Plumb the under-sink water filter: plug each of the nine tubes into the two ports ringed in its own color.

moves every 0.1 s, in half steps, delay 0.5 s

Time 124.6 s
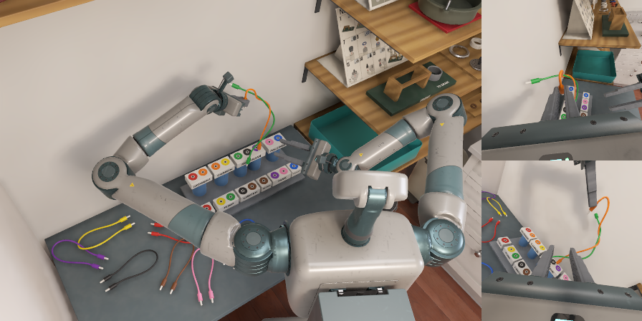C551 R536807515421531553535452580040e659741497 L506777539547562563580500440012e415757439

R496490501
hold
hold
hold
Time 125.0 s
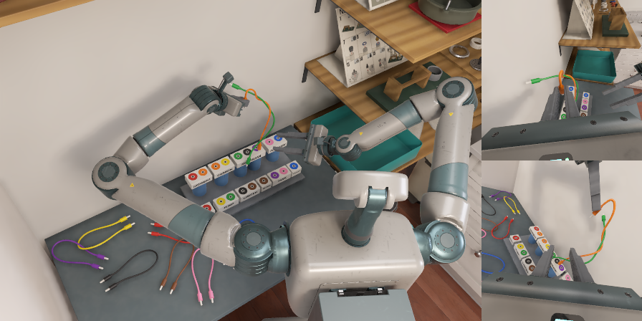C551 R533801516422547541521457588040e655720492 L505777539547562563580500440012e415757439

hold
hold
hold
hold
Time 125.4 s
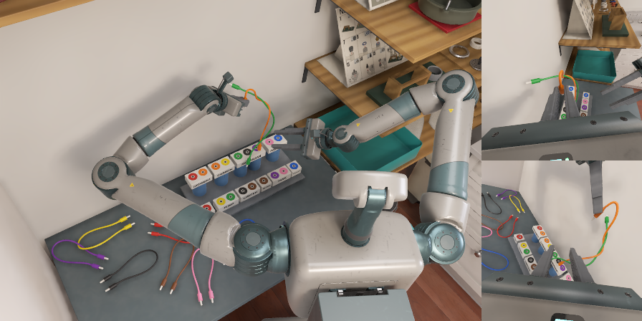C551 R532800517423550539518458589040e653715490 L506777539547562563580500440012e415757439

hold
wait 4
R499504504500498498500
R496512512501494496500
R491524521503486490500
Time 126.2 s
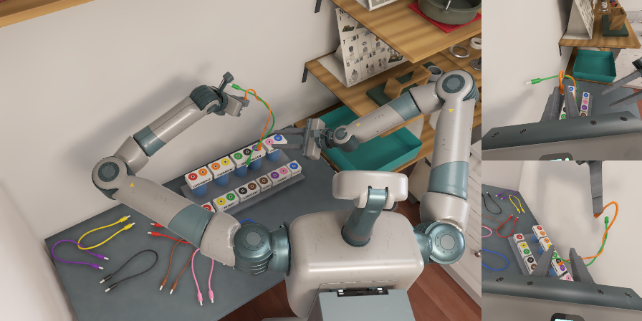C551 R532800517423550539518458589040e653715490 L505777539547562563580500440012e415757439

R486534528504478484500
R476536529507474481500
R465536524507476481500
R453532516506484487500
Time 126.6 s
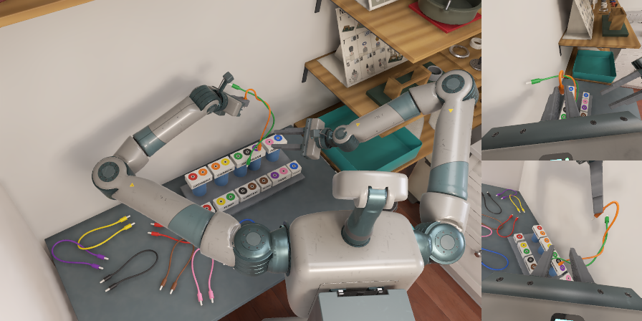C551 R532801518423550538516457589040e652716491 L505777539547562563580500440012e415757439

R448530511503492494497
R453524508
R463518507500500500496
R475512505
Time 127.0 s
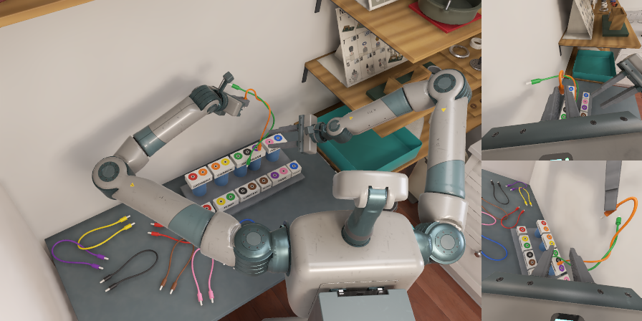C551 R527808523423557529499454589040e645715492 L506777539547562563580500440012e415757439

R486508502
hold
hold
hold
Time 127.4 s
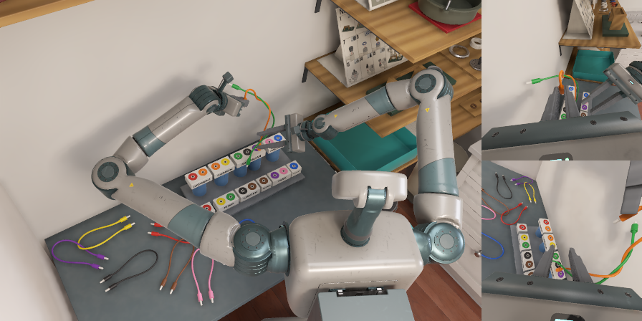C551 R518813525424559527494453588033e635719494 L505777539547562563580500440012e415757439

R502498498500502500467
hold
hold
hold
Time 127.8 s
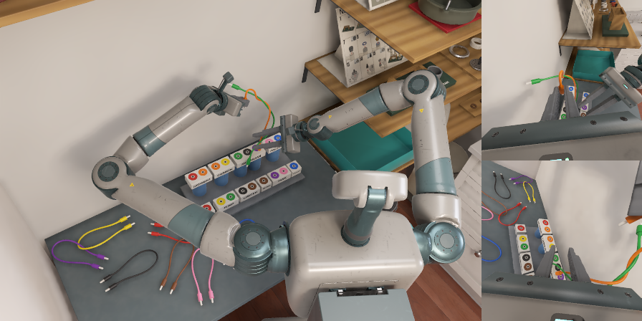C551 R516814526424560527494453588033e632720495 L505777539547562563580500440012e415757439

hold
hold
R502496498502500500540
hold
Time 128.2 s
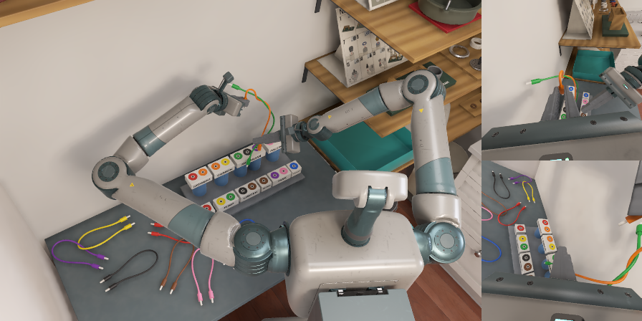C551 R516814526425560527495453588000e632720495 L505777539547562563580500440012e415757439

hold
hold
hold
hold
R506498497
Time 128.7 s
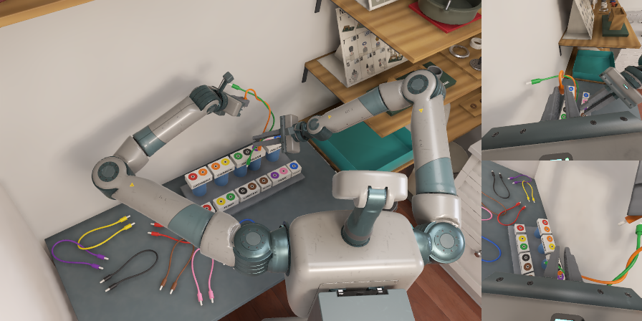C551 R516814526425559528495452588040e632719495 L505777539547562563580500440012e415757439

R515494496e510500497
R531490494e527496496
R551482493e545490492
R568478491e562486488
R580474491e575482484
R578474488e573484482
R570476489e563488482
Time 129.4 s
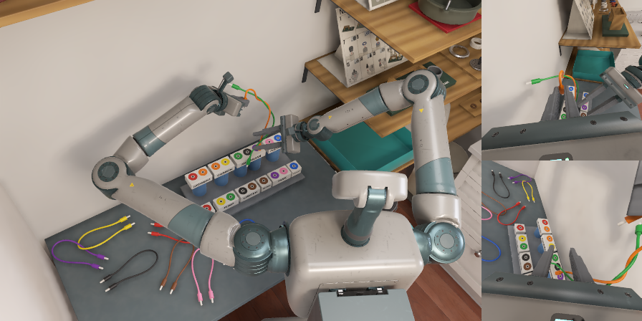C551 R517814526425559528495452588040e634719494 L505777539547562563580500440012e415757439

R554482491e550492485
R537488493498498500500e536496489
R523492497e519498494
hold
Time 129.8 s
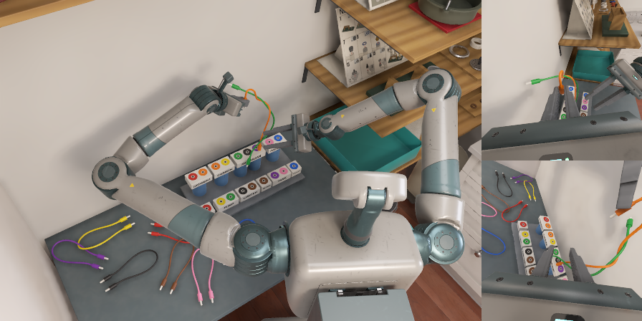C551 R529810525424559528495452588040e646715491 L506777539547562563580500440012e415757439

hold
R503498496
hold
hold
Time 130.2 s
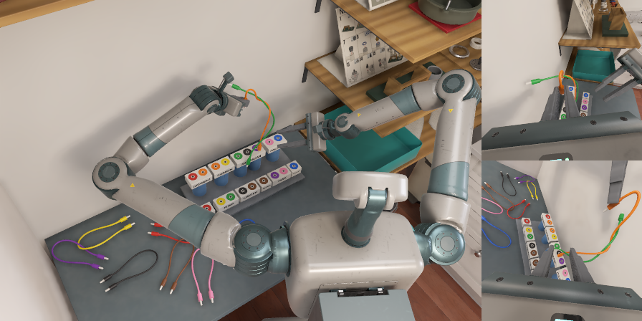C551 R538807524424559527495453588040e654713489 L506777539547562563580500440012e415757439

hold
hold
hold
hold
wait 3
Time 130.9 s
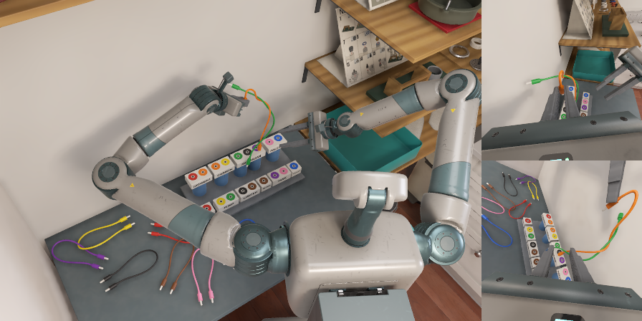C551 R539807524424560527494453588040e654713489 L505777539547562563580500440012e415757439

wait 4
R494500499
R482504500500500502500
R466510501501498504500
R451514504501498506500
R443518506501498506500
R438522508
R442522508
R447522507500500502497
R457518506
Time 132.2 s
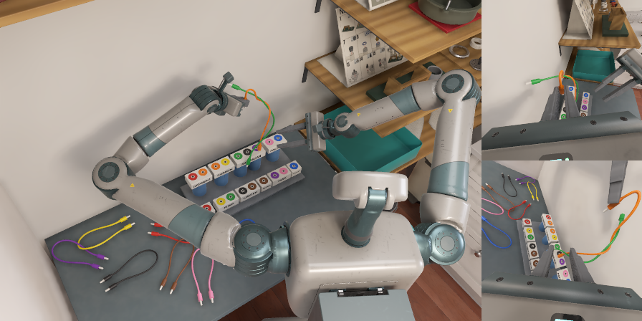C551 R534808524423558527494453588040e651717491 L505777539547562563580500440012e415757439

R467516504500500502496
R477510503
R488506502
R494502499
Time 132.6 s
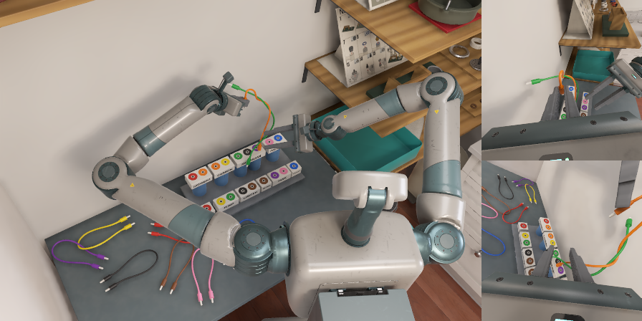C551 R523813526422557526495453588038e641723495 L505777539547562563580500440012e415757439

hold
hold
R502498498502500500467
hold
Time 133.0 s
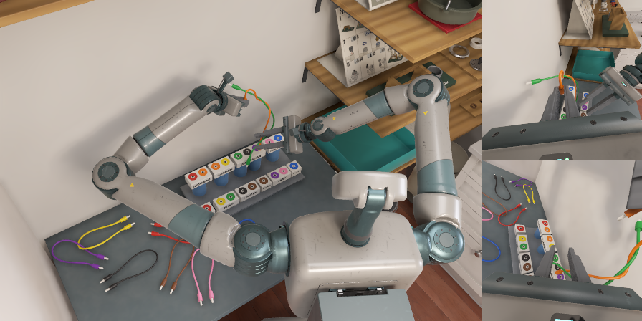C551 R517816527421556526495453588033e637726497 L505777539547562563580500440012e415757439

hold
hold
hold
hold
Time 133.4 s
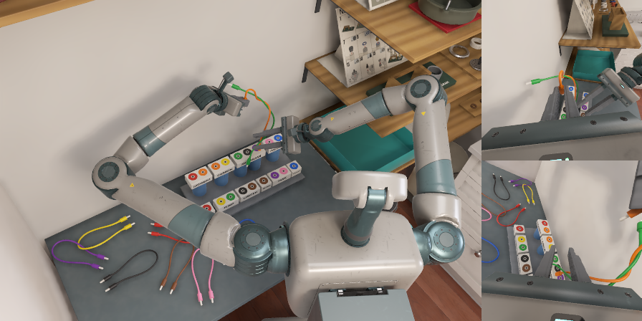C551 R516816527421556526495453588033e636727497 L505777539547562563580500440012e415757439

R512496489496500501530 L504494497
R523492479493500505500 L505490493
R543488463485500510500 L510484487
R561484452478500517500 L515482480
R574482441468500526500 L524478473
R583480438461502533500 L531476466500502500500
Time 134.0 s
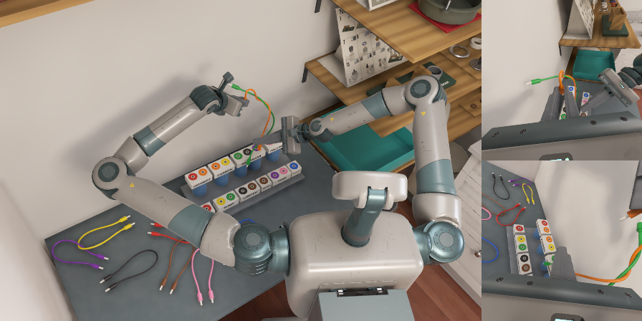C551 R516816527421556526495452588000e637727497 L505777539547562563580500440012e415757439

R587480441457504539500 L538478461500508500500
R586480445456506543500 L540480455500516500500
R583482453456508545500 L543482451500522500500
R582482459458512545500 L543484451500526500500
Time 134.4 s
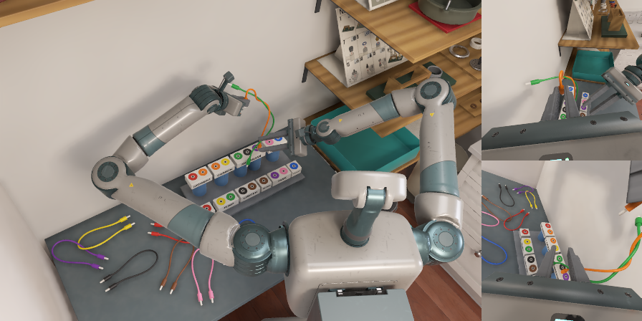C551 R524814521418553521498462592030e654733496 L507775537547562563580500440012e415756439

R581482466462514543500 L542488455500528500500
R580484472466516540500 L540492459500528500500
R579484480471516538500 L538494461500526500500e503498506
R580486489471518536500 L535494462500524500500
